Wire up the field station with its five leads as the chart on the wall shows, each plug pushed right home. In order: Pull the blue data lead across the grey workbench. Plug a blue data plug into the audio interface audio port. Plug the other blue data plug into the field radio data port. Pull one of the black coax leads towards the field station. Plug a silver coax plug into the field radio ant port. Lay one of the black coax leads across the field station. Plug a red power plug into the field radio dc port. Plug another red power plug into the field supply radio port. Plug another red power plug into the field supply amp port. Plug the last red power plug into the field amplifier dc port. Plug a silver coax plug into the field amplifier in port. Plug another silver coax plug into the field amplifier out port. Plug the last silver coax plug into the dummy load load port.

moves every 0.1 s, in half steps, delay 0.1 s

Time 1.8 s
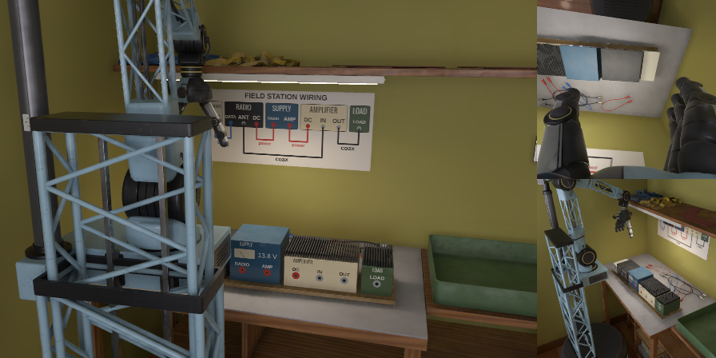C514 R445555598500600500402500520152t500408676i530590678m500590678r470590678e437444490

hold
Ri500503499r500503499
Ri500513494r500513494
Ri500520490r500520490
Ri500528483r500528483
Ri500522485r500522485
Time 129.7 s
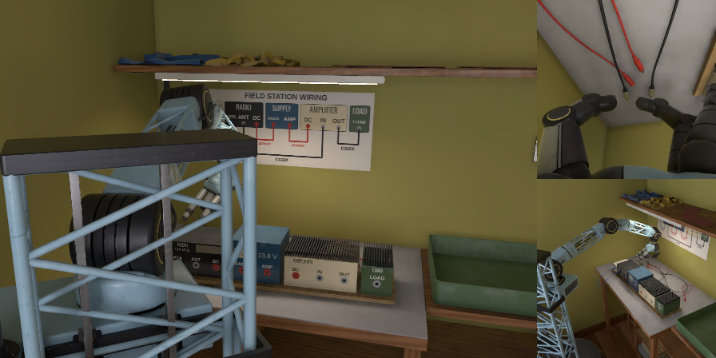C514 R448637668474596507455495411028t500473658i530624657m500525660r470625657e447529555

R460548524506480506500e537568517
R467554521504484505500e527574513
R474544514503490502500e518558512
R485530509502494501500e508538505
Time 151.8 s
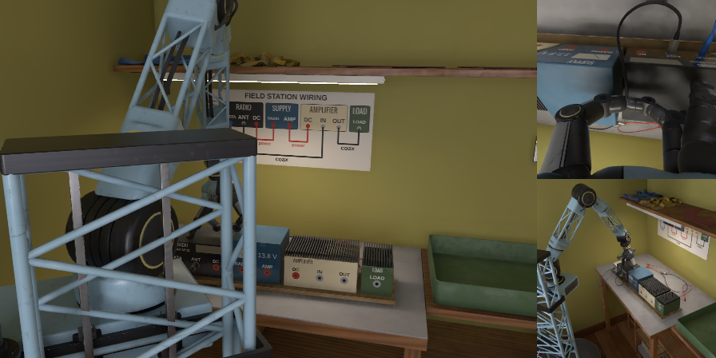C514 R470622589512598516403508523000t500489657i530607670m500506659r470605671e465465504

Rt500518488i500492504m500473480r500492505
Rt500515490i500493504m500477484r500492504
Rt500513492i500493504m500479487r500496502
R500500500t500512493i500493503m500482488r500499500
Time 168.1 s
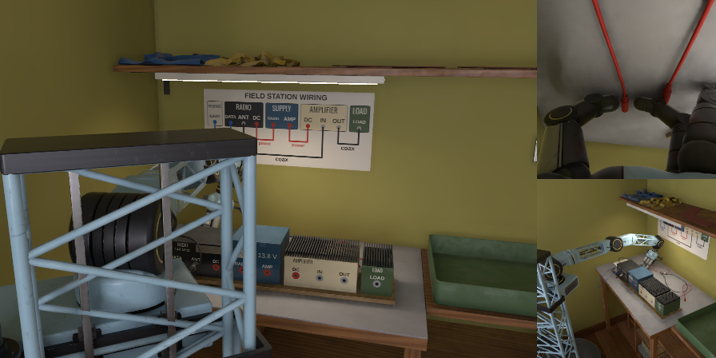C514 R446657667471595491514495401021t500477657i530623659m500521660r470620661e450566562

Ri500503497r500505496
Rt500498502r500504497
Rt500502501i500502498m500498500r500502498
Rt500504500i500502498m500495500
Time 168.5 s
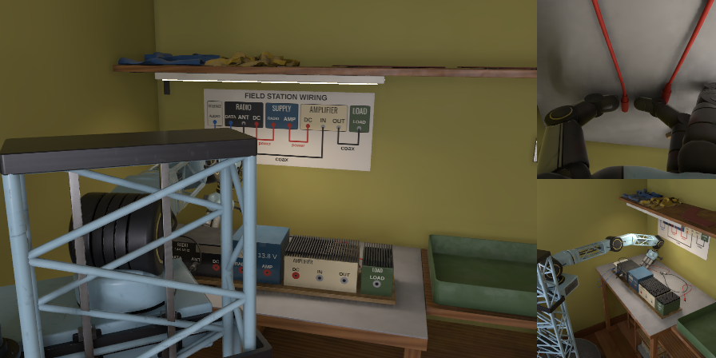C514 R446657667471595491514495401021t500477658i530623659m500521660r470624658e450565562

R501502498t500504500
Rt500504500m500495500r500501499
Rt500503500m500495500
Rt500503500m500495500
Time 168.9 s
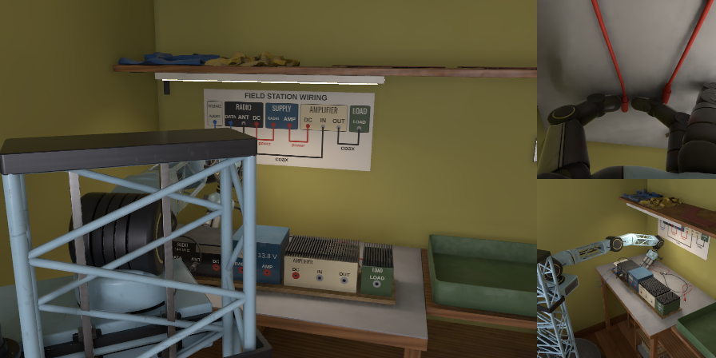C514 R446657667471595491514495401013t500480658i530622659m500517660r470623659e450565562

Rt500503500m500495500
Rt500499500m500495500
Rt500501499i500501499m500496498r500501499
Rm500496497r500499500
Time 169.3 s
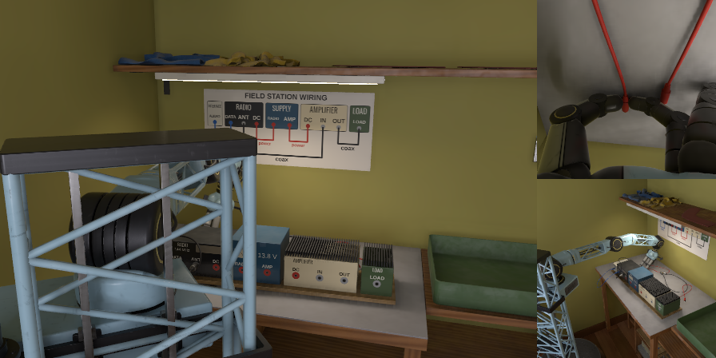C514 R446657667471595490514494401007t500482658i530622659m500512660r470623659e450565562

Rt500504498i500499500m500496497
Rt500504499m500496498r500500499
Rr500502498
hold
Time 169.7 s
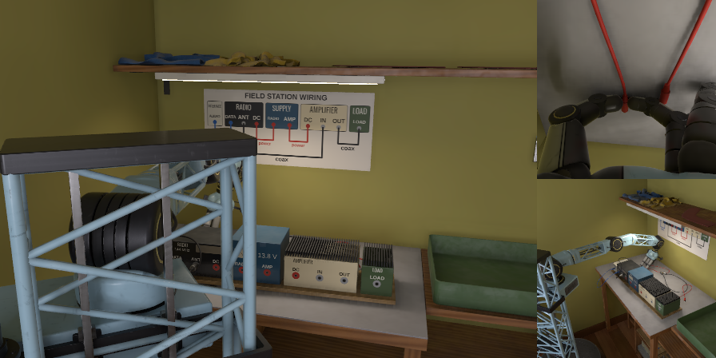C514 R446657666471595490514494401006t500482657i530620661m500512659r470617664e450566562

hold
R499502504497500501500
R500502500494500501500
R499504497496500499500i500503498m500494497e515566495
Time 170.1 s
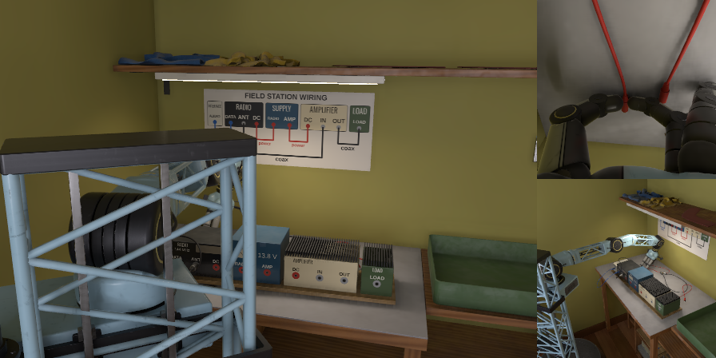C514 R446657667471595489514493401006t500483658i530618663m500512660r470616664e451571562

R499502497e507532497
Rt500504498i500503498m500493497r500504497
hold
Rt500505498m500491496r500503498
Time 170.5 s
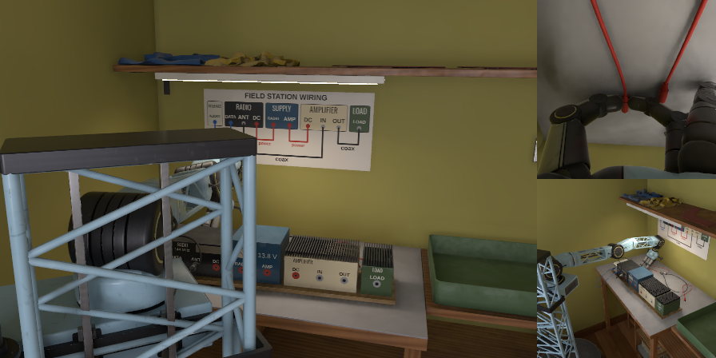C514 R446657666471595487514491401005t500483657i530619662m500512660r470616664e453579561

hold
Rt500506497i500499501m500490495r500499500
hold
Rt500507497i500498501m500489494r500497502
